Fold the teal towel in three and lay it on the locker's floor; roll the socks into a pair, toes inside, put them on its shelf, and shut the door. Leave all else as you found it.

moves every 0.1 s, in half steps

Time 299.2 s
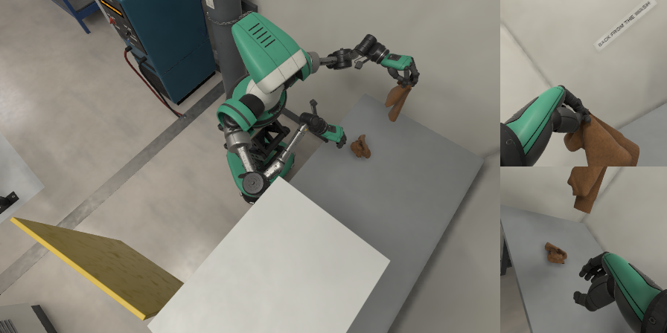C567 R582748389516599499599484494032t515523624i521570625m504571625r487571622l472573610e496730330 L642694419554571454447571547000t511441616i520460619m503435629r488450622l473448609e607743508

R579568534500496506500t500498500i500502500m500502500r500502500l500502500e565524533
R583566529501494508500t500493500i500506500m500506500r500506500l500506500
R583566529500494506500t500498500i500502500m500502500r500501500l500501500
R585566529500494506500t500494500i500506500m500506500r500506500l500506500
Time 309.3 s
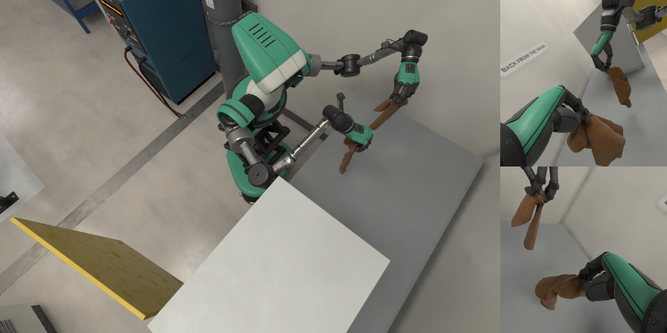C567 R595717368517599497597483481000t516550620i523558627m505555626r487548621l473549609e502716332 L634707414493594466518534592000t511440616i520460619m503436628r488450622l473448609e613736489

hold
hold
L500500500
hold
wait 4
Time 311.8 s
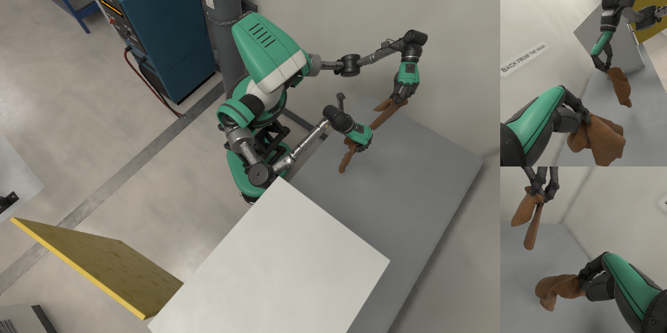C567 R595717368517599497597483481000t516550620i523558627m505555626r487548621l473549609e502716332 L634707414493594466518534592000t511440616i520460619m503436628r488450622l473448609e613736489

hold
hold
hold
hold
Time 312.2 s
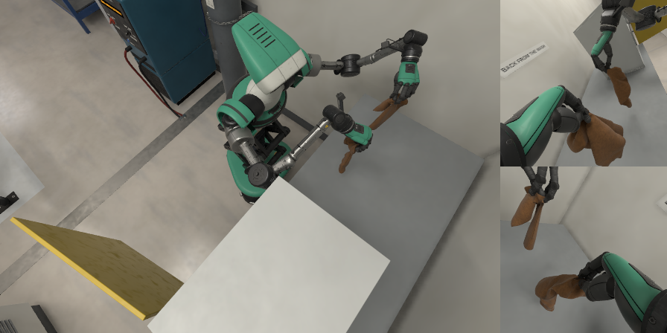C567 R595717368517599497597483481000t516550620i523558627m505555626r487548621l473549609e502716332 L634707414493594466518534592000t511440616i520460619m503436628r488450622l473448609e613736489

hold
hold
hold
hold
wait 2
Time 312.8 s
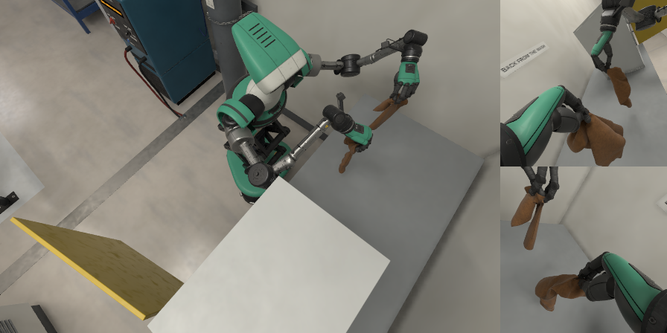C567 R595717368517599497597483481000t516550620i523558627m505555626r487548621l473549609e502716332 L634707414493594466518534592000t511440616i520460619m503436628r488450622l473448609e613736489

hold
hold
hold
hold
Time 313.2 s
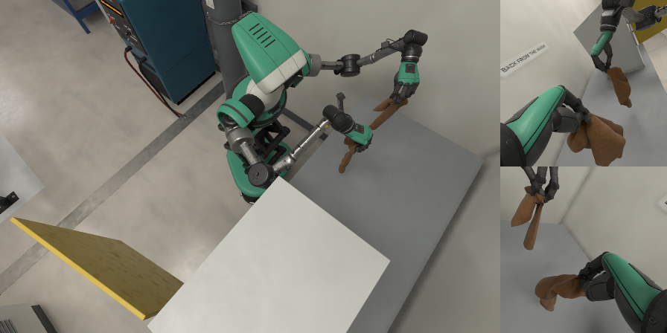C567 R595717368517599497597483481000t516550620i523558627m505555626r487548621l473549609e502716332 L634707414493594466518534592000t511440616i520460619m503436628r488450622l473448609e613736489

hold
hold
hold
hold
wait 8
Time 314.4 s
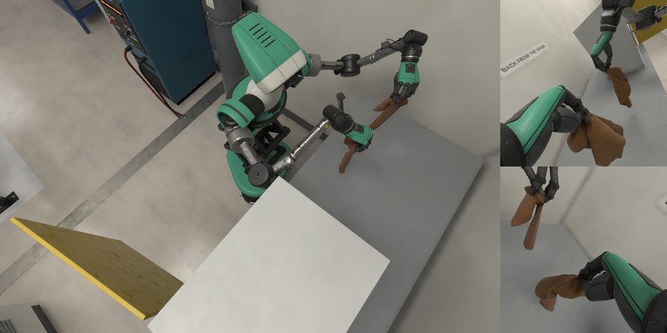C567 R595717368517599497597483481000t516550620i523558627m505555626r487548621l473549609e502716332 L634707414493594466518534592000t511440616i520460619m503436628r488450622l473448609e613736489

hold
hold
hold
hold
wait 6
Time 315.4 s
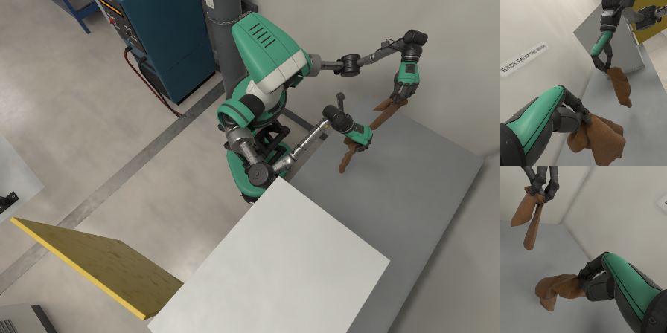C567 R595717368517599497597483481000t516550620i523558627m505555626r487548621l473549609e502716332 L634707414493594466518534592000t511440616i520460619m503436628r488450622l473448609e613736489

hold
hold
hold
hold
hold
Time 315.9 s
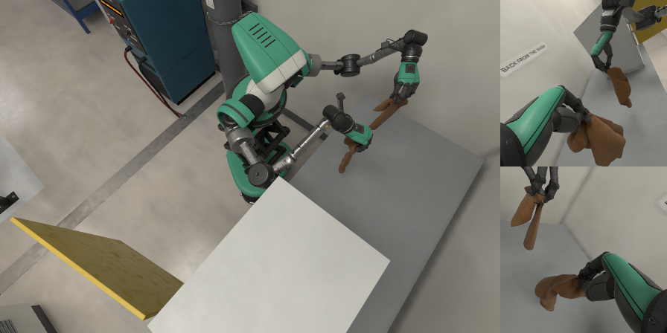C567 R595717368517599497597483481000t516550620i523558627m505555626r487548621l473549609e502716332 L634707414493594466518534592000t511440616i520460619m503436628r488450622l473448609e613736489

hold
hold
hold
hold
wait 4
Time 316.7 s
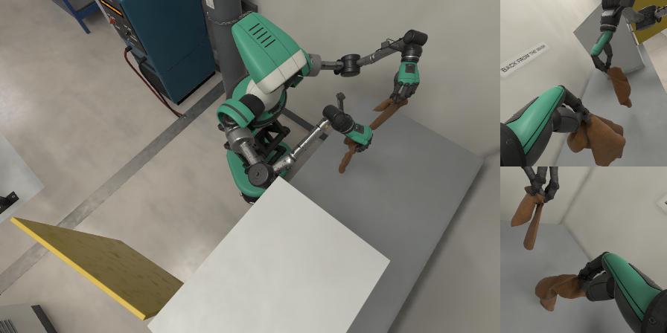C567 R595717368517599497597483481000t516550620i523558627m505555626r487548621l473549609e502716332 L634707414493594466518534592000t511440616i520460619m503436628r488450622l473448609e613736489

hold
hold
hold
hold
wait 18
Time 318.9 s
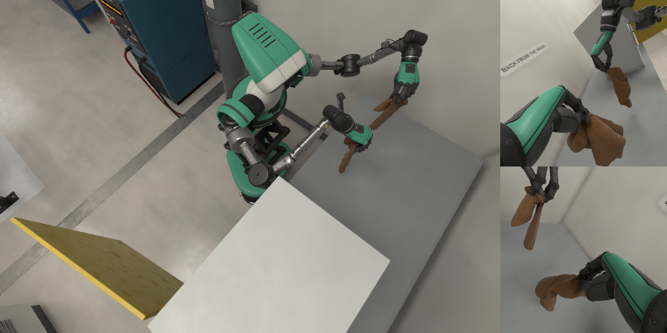C567 R595717368517599497597483481000t516550620i523558627m505555626r487548621l473549609e502716332 L634707414493594466518534592000t511440616i520460619m503436628r488450622l473448609e613736489

hold
hold
hold
hold
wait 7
